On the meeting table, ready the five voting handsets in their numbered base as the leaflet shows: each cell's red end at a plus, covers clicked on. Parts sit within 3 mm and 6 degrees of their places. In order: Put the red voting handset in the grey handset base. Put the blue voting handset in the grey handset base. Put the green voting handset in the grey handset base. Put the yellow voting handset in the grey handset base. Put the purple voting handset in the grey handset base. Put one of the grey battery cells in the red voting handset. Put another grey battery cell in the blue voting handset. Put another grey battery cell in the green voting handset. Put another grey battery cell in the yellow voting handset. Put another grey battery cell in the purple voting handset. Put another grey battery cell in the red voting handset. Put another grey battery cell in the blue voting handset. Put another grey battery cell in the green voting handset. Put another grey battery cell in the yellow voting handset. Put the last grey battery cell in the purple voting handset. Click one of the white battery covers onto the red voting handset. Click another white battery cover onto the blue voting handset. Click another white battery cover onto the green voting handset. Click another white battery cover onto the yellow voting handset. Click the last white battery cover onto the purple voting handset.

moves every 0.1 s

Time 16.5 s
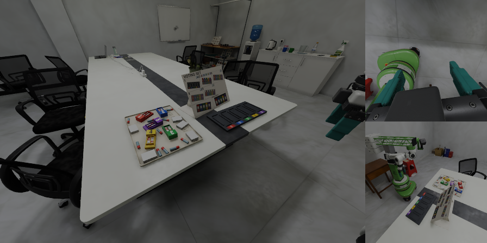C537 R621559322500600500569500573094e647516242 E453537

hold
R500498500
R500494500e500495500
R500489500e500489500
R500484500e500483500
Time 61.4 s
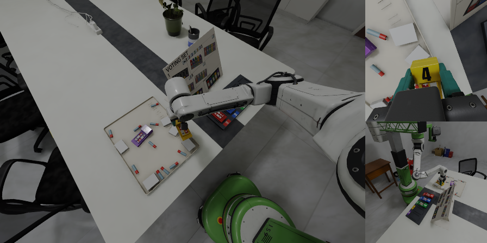C565 R500634318500600500590500544051e585575317 E458565

R552499539500495500500e548476494
R552499539500495500500e543475492
R552500539500494499500
R552500539500494499500
R552500539500495500500
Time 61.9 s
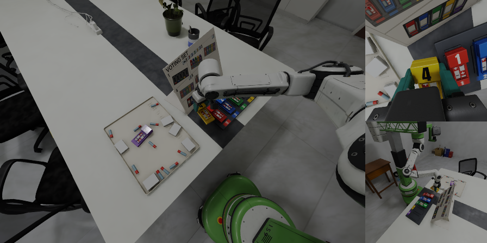C565 R525635336500600500585500552051e608562312 E458565

R552499540500495500500
R552499540500495500500e523477493
R552499540500495500500e519478495
R552499539500495500500e515482495
R552499539500496500500e511485496
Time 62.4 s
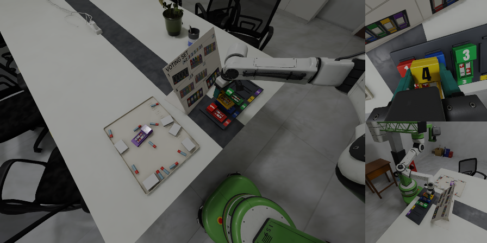C565 R555634360500600500579501561051e619551308 E458565

R551499539501496500500e507486499
R552501539501496499500
R551504539501496499500
R548511537500496500500
R542519532500497500500
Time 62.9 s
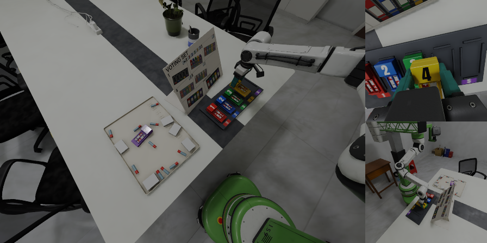C565 R583637380499600500575501567051e620548309 E458565

R527523520e487509510
R511522508501499499500
R502514502
hold
hold
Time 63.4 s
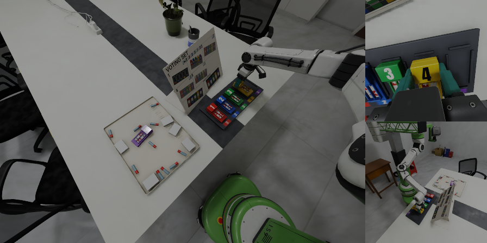C565 R590645386500600501573500568051e616551312 E458565

hold
R500505499
R500509499
R500511499500500501500
R500510500
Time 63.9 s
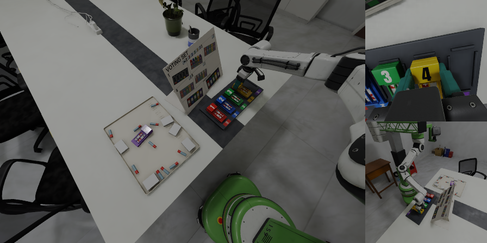C565 R590649386499600500573500568051e615553311 E458565

R500508500
R499507500
hold
hold
hold
R500501500500500500511
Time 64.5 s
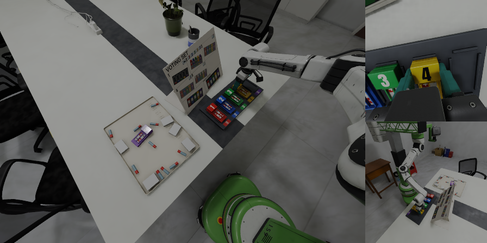C565 R590651386500600500573500568051e613555312 E458565

hold
hold
hold
R500499500
hold
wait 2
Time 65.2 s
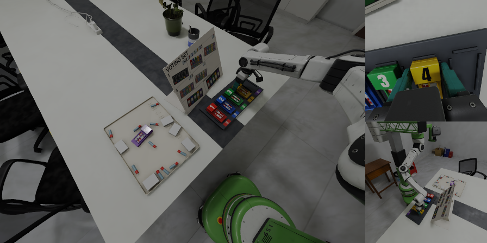C565 R590652386500600500573500568062e613555312 E458565

R499489499
R496477496500501500500
R485469486500504500500e518483491
R471470474500507500506e520484487
R461478464500511500500e516493487
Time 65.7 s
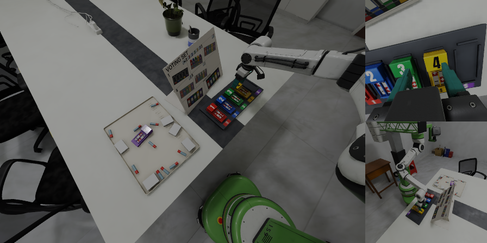C565 R585642382500600501576500565062e620549308 E458565

R456488459500513500500e510503488
R453496456499514501500e504511490
R452499456499515501500e499516492
R452501457499516500500e495520494
R451501458500517500500e490523497
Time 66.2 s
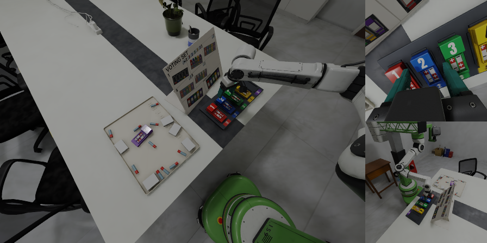C565 R559637358500600501591500541068e622555303 E458565

R450500460500518500500e485525499
R449500461500518500500e480527502
R447500464499519501500e474529504
R446500466499519501500e469530506
R444500468500519500500
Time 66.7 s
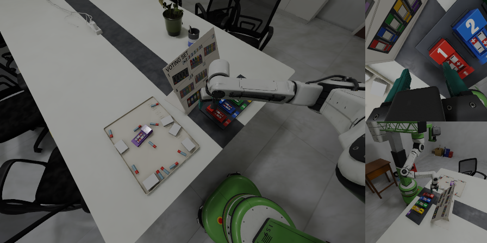C565 R531637338500600500600500508068e610570304 E458565

R443500470500519500500
R442500474500519500500
R441500476500519500500e448527506
R440500478500518500500e445523506
R440500480500517501500e443520503
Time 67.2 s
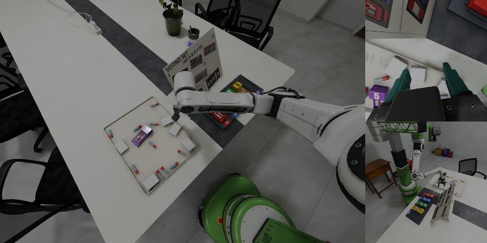C565 R500637324501600500597500474068e583585308 E458565

R439500483500517501500e441516502
R438500484500516501500e440511502
R438500484500515500500e440505501
R439502484500514501500e441500501
R441506485500512501500e445496499
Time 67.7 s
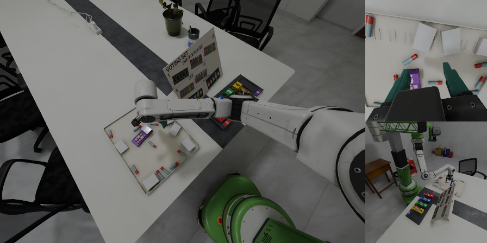C565 R467638315501600500585499447068e551590309 E458565

R446510488501510501500e450495497
R462514492501506501500e466496496
R480516496
R493510500
hold
